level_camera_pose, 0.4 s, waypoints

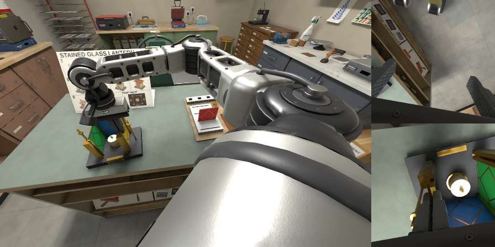R -238 344 293, 0 100 0, -96 0 -27, 2. L -247 161 -80, 0 100 0, -60 0 -80, 110. Base. Head -53 47. Camera 461, 0 73 69, 100 0 0
R440586323500600500404500473002 L438540230500600500440500420110 B500500500 E500500

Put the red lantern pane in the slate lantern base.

R440587323500600500404500473016 E501500
